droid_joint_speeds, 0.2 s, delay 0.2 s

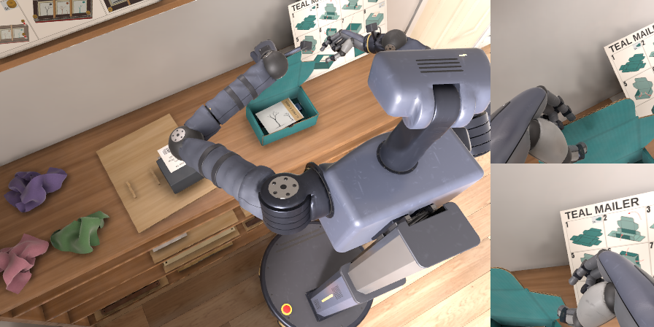R joints 34 55 -37 107 67 -41 60, 577 -181 210, 10 76 -64, 99 -13 0, 21, tips 15 22 124, 15 72 125, 6 44 74, -10 40 66, -22 39 60. L joints 69 30 -69 111 34 -79 81, 576 19 253, 18 -30 -94, -98 -5 -17, 21, tips 15 -22 124, 15 -72 125, 6 -44 75, -10 -40 66, -22 -39 59. Torso joints 773. Base. Camera -151 394 1171, 41 -15 -90, -37 -93 -1

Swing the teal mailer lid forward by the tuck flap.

[0.00, 0.00, 0.00, 0.00, 0.00, 0.00, 0.00, 0.79, 0.000, 0.000, 0.000, 0.000, 0.000, 0.000, 0.000, 0.000, 0.000, 0.000, 0.000, 0.000, 0.000, 0.000, 0.000, 0.00, 0.01, 0.01, 0.01, 0.01, -0.01, 0.00, 0.78, 0.000, 0.000, 0.000, 0.000, 0.000, 0.000, 0.000, 0.000, 0.000, 0.000, 0.000, 0.000, 0.000, 0.000, 0.000, 0.000, 0.000, 0.000, 0.00]
